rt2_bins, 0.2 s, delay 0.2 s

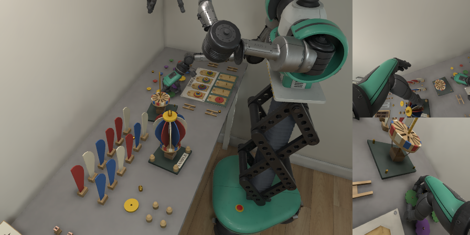R 510 -178 4, 0 1 -100, 87 49 0, 26, tips 16 19 106, 16 75 108, 6 44 74, -10 40 66, -22 39 60. L 499 -15 542, 0 0 -100, -100 0 0, 96, tips 15 12 123, 21 -106 124, 4 -106 125, -13 -107 122, -28 -104 102. Base. Camera 343 1046 975, 8 -73 -68, -99 -12 0

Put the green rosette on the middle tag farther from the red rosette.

0 128 128 128 128 128 128 227 129 129 127 128 127 127 128 128 127 128 128 126 128 128 127 128 128 128 128 128 128 0 128 128 128 128 128 128 128 128 128 128 128 128 128 128 128 128 128 128
